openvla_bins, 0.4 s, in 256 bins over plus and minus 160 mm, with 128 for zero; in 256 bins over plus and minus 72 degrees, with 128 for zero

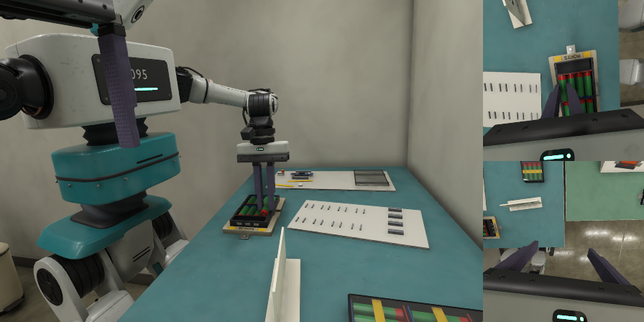R -162 -10 251, 10 97 23, -46 25 -85, 128. L 65 117 718, 7 99 14, -95 2 32, 17. Base. Camera 329, -10 -97 -23

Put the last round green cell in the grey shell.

128 128 128 128 128 128 255 128 129 128 128 128 128 64 128 128 128
